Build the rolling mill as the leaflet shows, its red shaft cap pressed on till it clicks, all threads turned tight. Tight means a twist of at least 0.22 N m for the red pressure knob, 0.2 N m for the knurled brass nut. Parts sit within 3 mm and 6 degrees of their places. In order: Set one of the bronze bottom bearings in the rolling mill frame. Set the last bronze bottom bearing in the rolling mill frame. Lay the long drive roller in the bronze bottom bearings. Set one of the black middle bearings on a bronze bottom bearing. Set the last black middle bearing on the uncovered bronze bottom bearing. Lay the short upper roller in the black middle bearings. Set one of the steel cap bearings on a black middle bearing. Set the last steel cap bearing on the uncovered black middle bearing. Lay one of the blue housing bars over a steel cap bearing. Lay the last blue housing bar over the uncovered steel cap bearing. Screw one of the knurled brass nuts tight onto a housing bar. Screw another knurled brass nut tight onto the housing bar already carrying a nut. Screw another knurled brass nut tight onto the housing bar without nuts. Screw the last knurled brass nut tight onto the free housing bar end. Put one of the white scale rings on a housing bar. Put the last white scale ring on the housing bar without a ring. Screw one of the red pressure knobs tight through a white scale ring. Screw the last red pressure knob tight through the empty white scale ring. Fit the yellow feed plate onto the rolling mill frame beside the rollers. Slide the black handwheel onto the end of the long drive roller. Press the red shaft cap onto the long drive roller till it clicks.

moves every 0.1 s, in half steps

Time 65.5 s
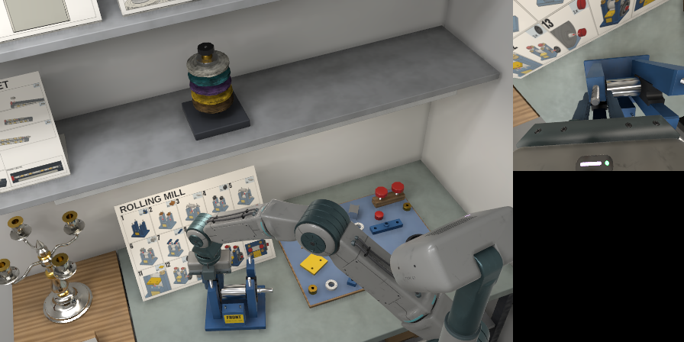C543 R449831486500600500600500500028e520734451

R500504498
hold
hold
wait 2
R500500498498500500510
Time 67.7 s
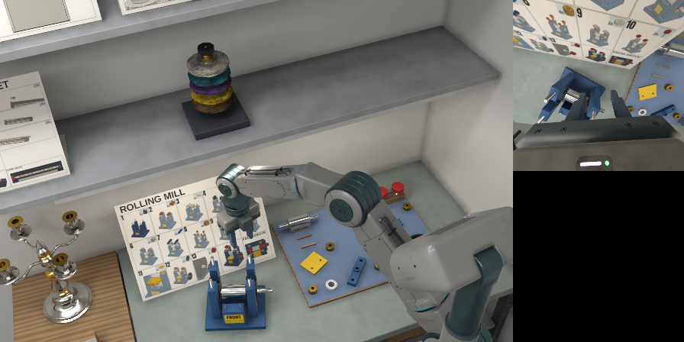C543 R471813512500600500578500563044e537725462

R581542592500428500500
R581544592500428500505
R581544594500430500500
R581544594500430500500
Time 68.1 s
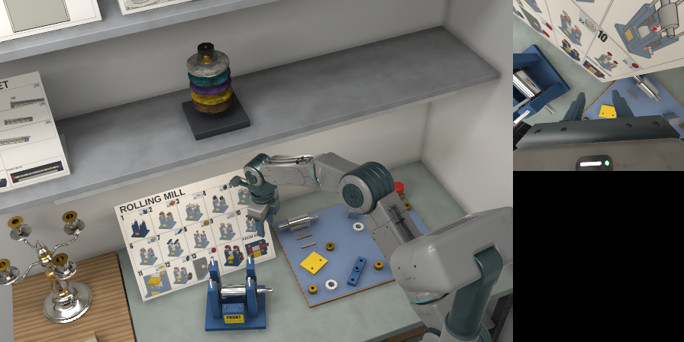C543 R488822531500600500538500592049e546729474

R581542594500430500500
R579542592500430500504
R576540589500432500500
R569538581502438500500
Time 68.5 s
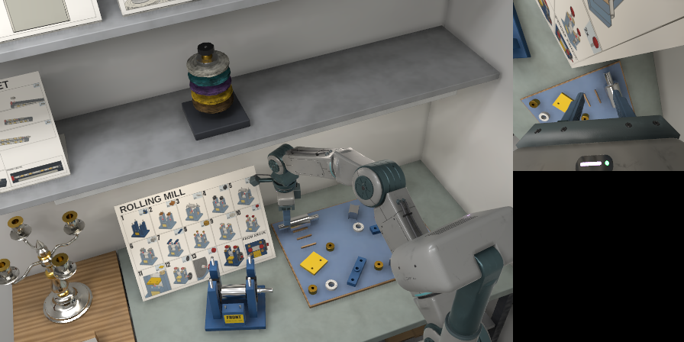C543 R503830549500600500491500600053e555738486

R556532564502450500500
R542526545500464500500
R523524525500478500500
R510524512
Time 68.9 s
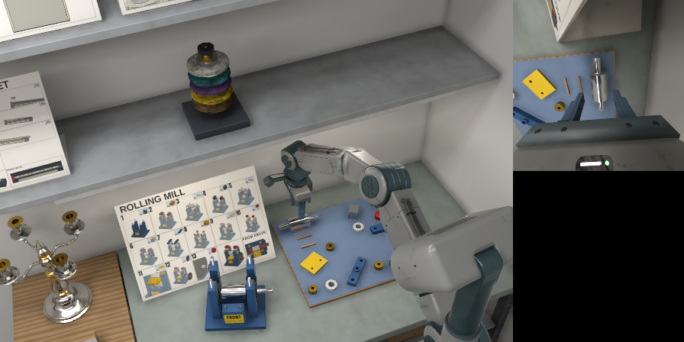C543 R511836558500600500469500595053e560745492

R502518502
R500508500500500500500
R500504500
hold
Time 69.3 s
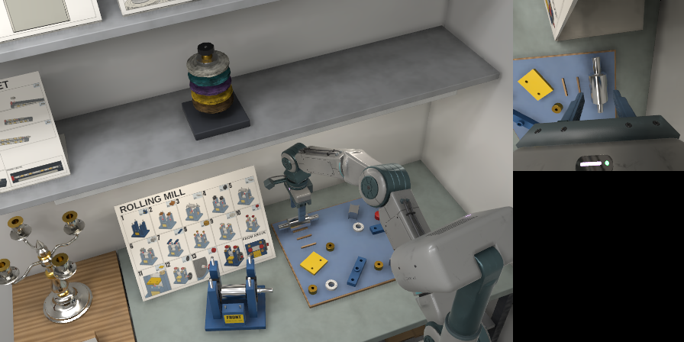C543 R511837558500600500469500595053e560746493

hold
hold
hold
R502512500
R502526500
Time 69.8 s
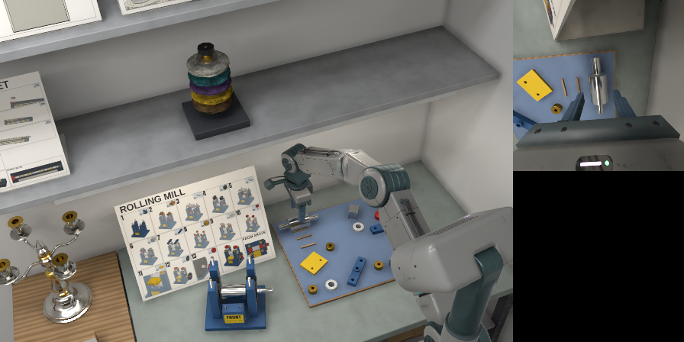C543 R511839558500600500469500595053e560747493

R502544500500500502500
R500552500
R500548498
R500536500
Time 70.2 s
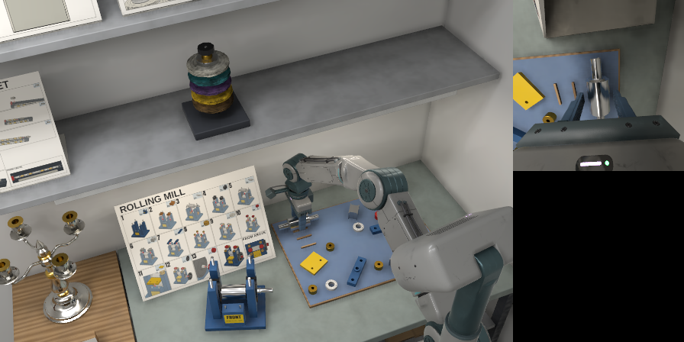C543 R511849558499600500469500595053e560751495

R500518500
R500508500
hold
hold
hold
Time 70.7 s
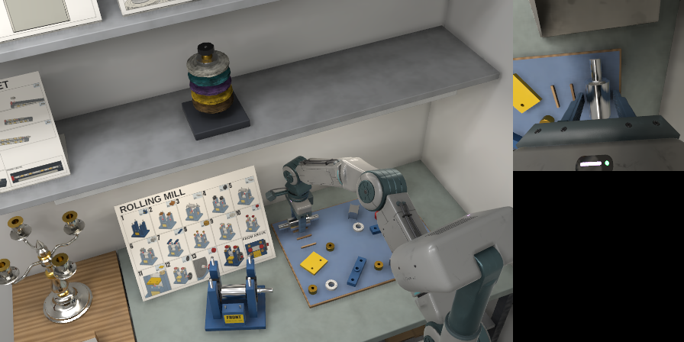C543 R511850558499600500469500595053e560753495

R500500500500500500460
R500500500500500500460
R500500500500500500460
R500500500500500500490
R500492500500500500490
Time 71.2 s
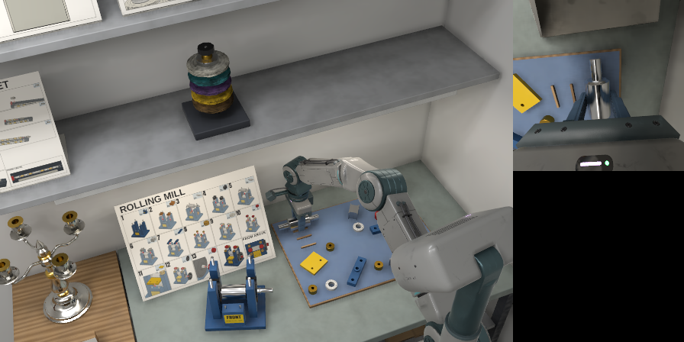C543 R511850558499600500469500595041e560753495

R500476500500500500490
R498446498
R498412491502502500500
R493392474
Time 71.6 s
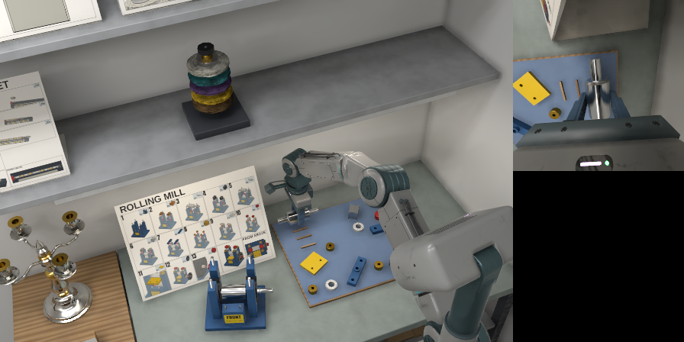C543 R511842557499600500469500595041e560748493

R486396448500504500500
R477410420500508500500
R472430394500510500500
R467442381500510500500
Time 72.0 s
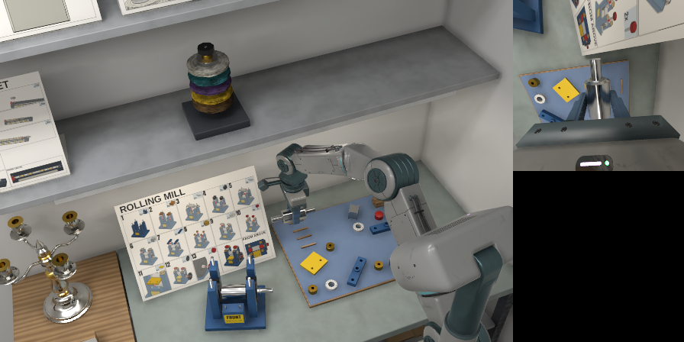C543 R506824540499600501475499597041e562730483

R466446377500512500500
R457446379498512500500
R450446382498512498500
R439444390500512500500
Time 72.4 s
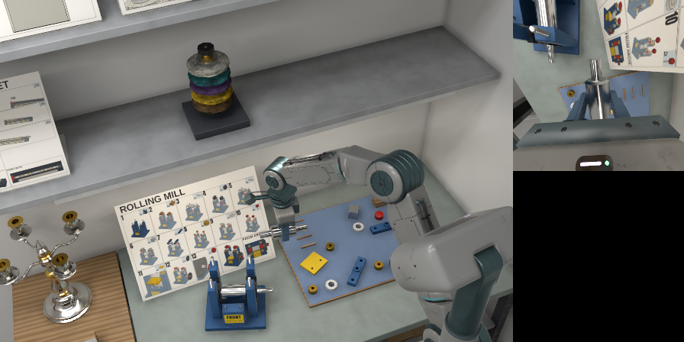C543 R499816519499600500482500598041e560717469

R429442396500514500500
R419440406500514500500
R406442418500514500500
R400446429500512500500
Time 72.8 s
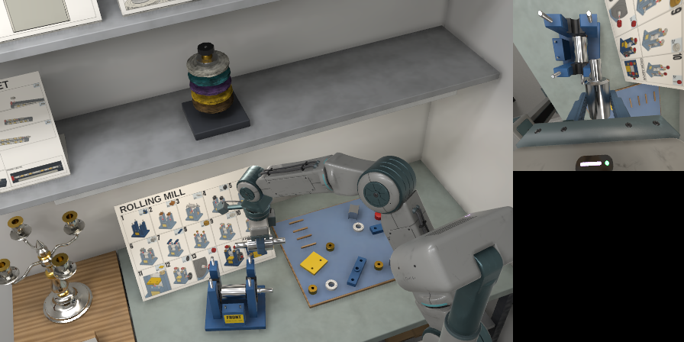C543 R480804498500600501493499600041e553712459

R399454435500512500500
R411476443500510500500
R431510458500508502500
R458544473500506502500
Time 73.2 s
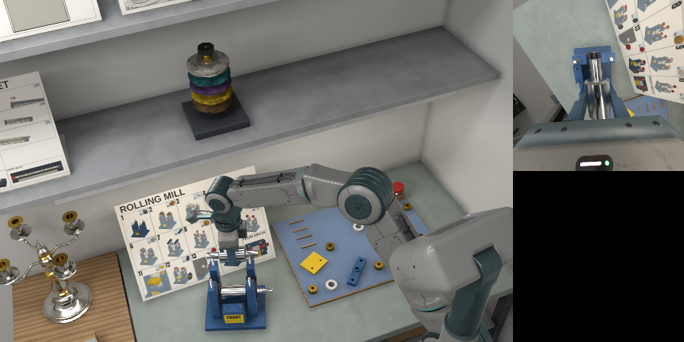C543 R463802487500600500499500600041e542716455

R478566487
R493566494500502500500
R500550498
R502528500
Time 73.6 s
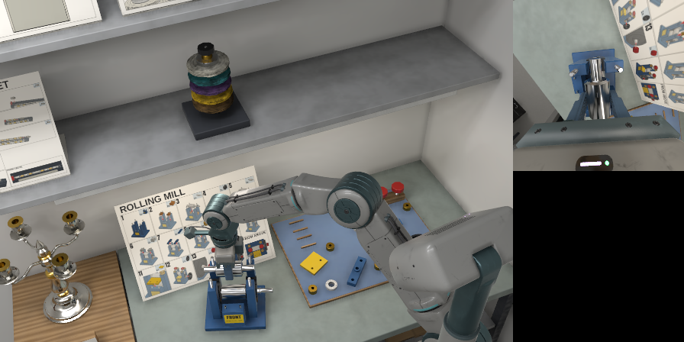C543 R461815486500600500501500600041e537721457

R504512499
R502502500
hold
hold
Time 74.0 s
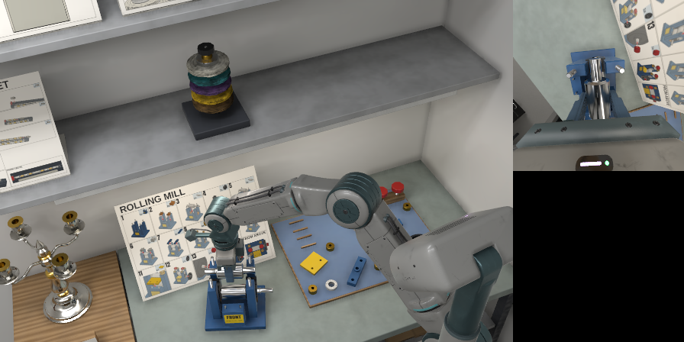C543 R462817486500600500500500600041e537722458

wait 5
R502494498
hold
hold
hold
R502504500
R502518498
R502536498500498500500e495516515
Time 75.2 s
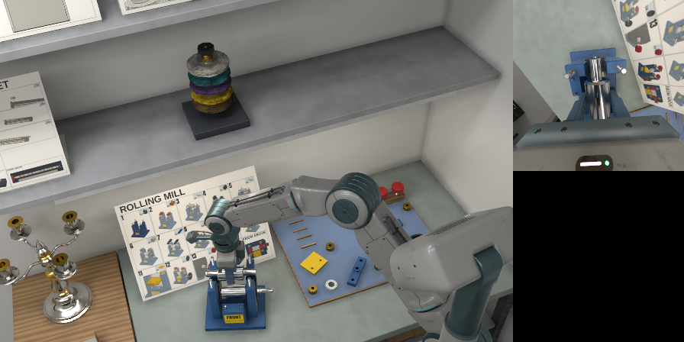C543 R462819486500600500501500600041e537722458

R502544498500498502500e494520519
R504540499e493516515
R504530501e492512509
R500516498e493508505
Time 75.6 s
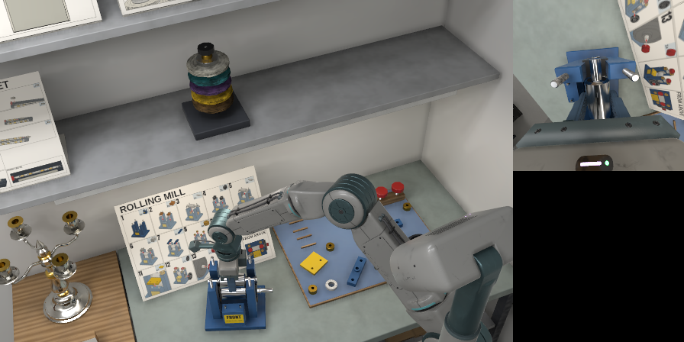C543 R462828486499600500500500600041e535726461

R500508498e496504501
Re498500500
R504496499
hold
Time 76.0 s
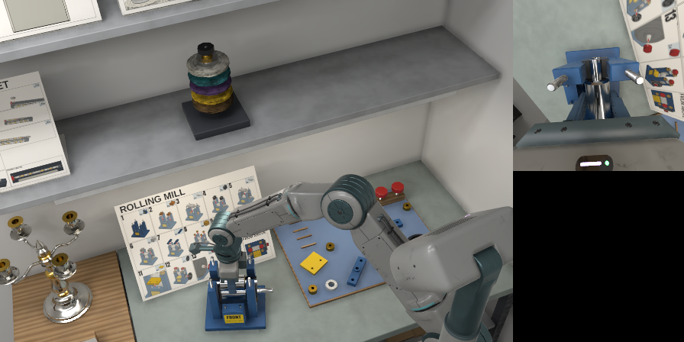C543 R462830486499600500500500600041e535726461

R502494500
hold
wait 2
R500498500500498500510
R500498500500498500507
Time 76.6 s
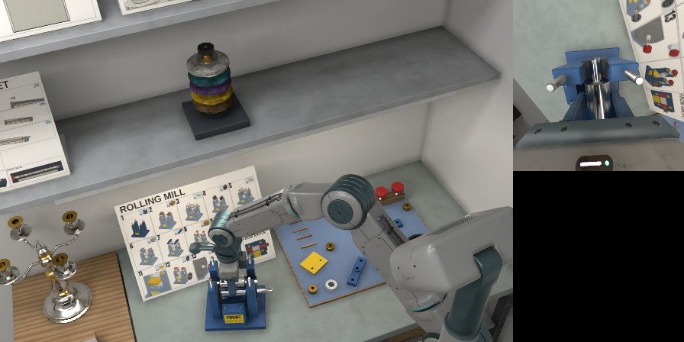C543 R462829486499600500499500600051e535726461

R502498498
hold
R502494500
R502476500
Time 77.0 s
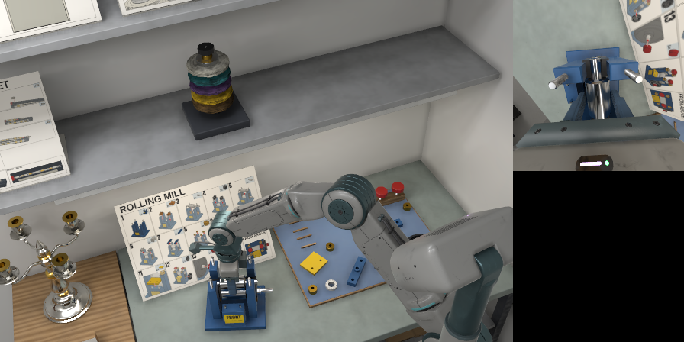C543 R462828486499600500499500600048e535726461

R502452500
R502426500
R507412506500504500500
R517410516500512500500
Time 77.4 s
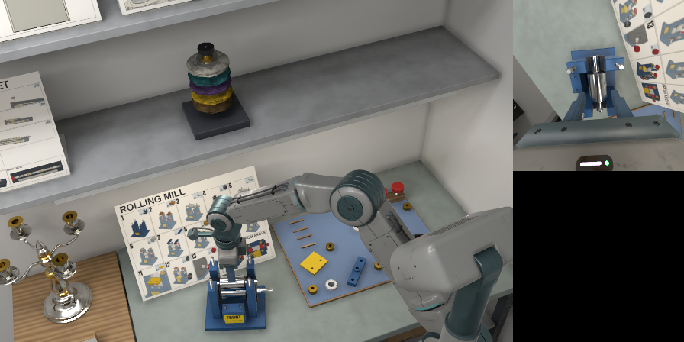C543 R463814487499600500501500600048e539721459

R538430532498522500500
R559458551498532500500
R578484567500542500500
R590498577500552500500
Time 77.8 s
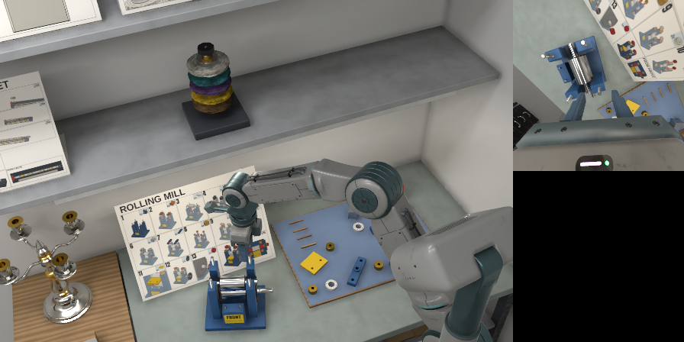C543 R476806498499600500525500597048e547715458

R599506585500556500497
R603510588500558500500
R603514588500558500500
R601516588500556498500
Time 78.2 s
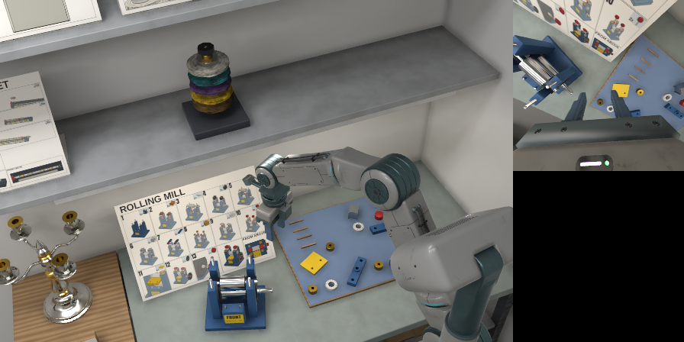C543 R496808515498600500561501579045e555713461

R601522588498556498500
R599528587500556500500
R599534585500556500500
R600540583500554500500
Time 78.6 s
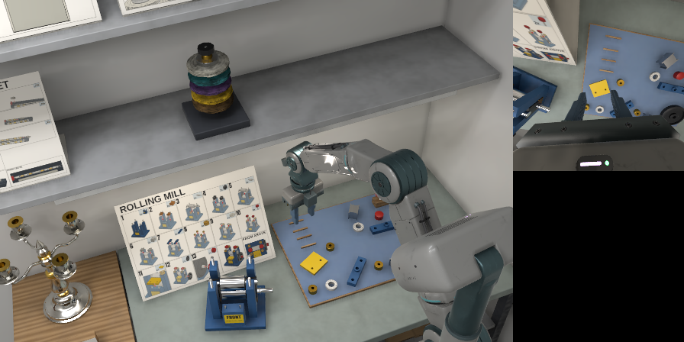C543 R516814533499600500587501550045e561715467

R596546583500554500500
R594550582500552500500
R594552580500552500497
R594554580500552500500
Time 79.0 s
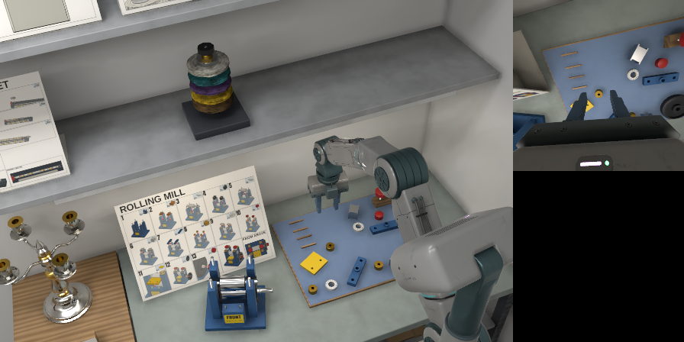C543 R535824549499600500599501515042e565722477

R592556580500552500500
R590556577500550500500
R582550570502546498500
R566542556502538498500
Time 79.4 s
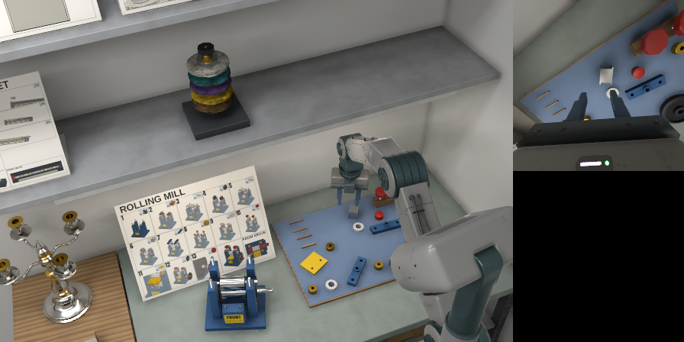C543 R552835564499600500598501482042e569733488

R542532537502524500500
R523530519500512500500
R509522508
R500514502
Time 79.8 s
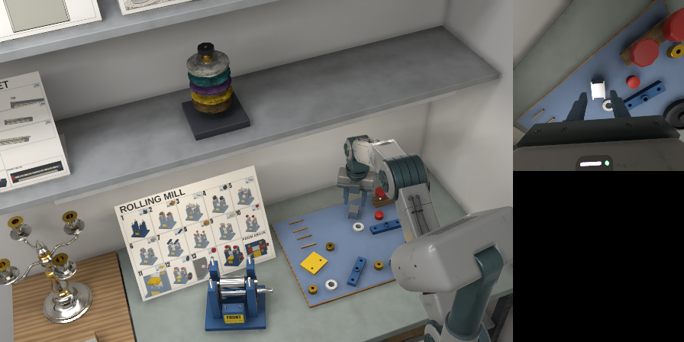C543 R556840568499600500596501474042e571740492

R500506500
hold
hold
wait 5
R498502500
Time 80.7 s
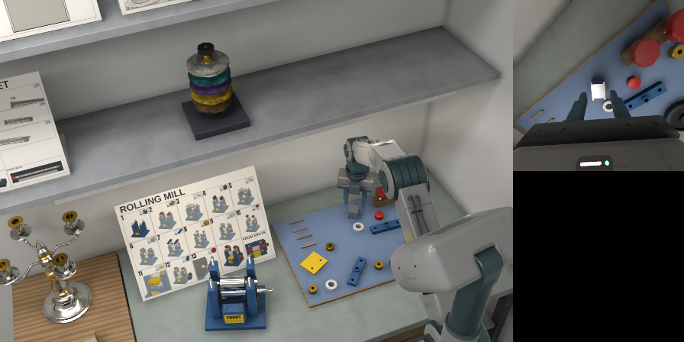C543 R556841568499600500597501474042e571740492

hold
hold
hold
R500512500500502500500
R500526502
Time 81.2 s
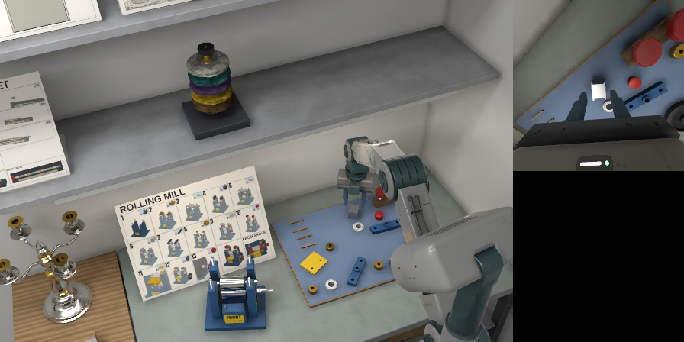C543 R556841568499600500596501474042e570740493

R500532500500502500500
R500528500
R500518498
R500510500
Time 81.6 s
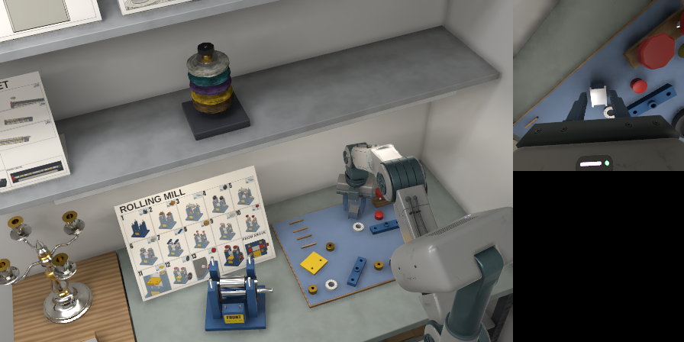C543 R556847568499600500596501472042e570743494

hold
R500500500
R500500500
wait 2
R500500500500500500460
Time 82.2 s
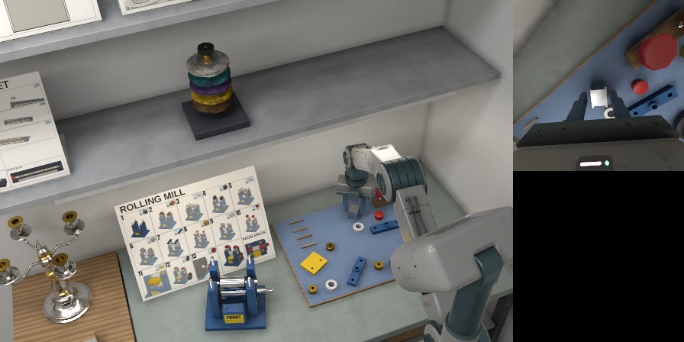C543 R556848568499600500596501473042e570744494

R500500500500500500460
R500500500500500500460
hold
R500490500
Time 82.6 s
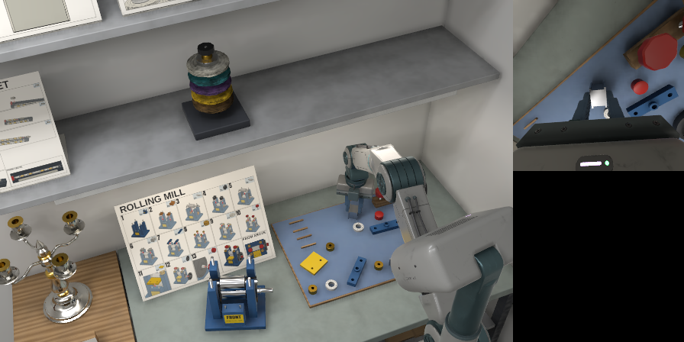C543 R556848568499600500596501472028e570744494

R500474500
R493448493
R486424479500498500500
R466416456500496500500
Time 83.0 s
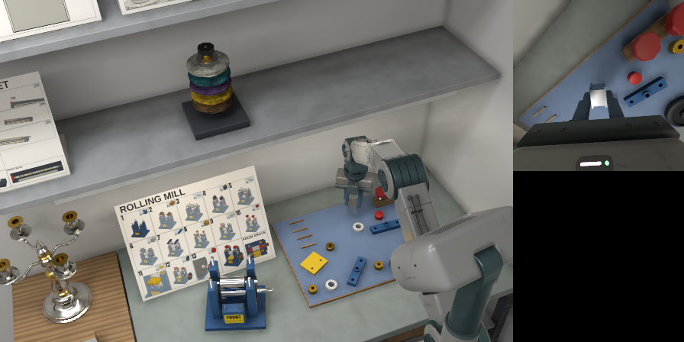C543 R555839567499600500596501473028e570738491

R446430432500494500500
R430450410500492500500
R420462400500490500500
R417464396500490500500
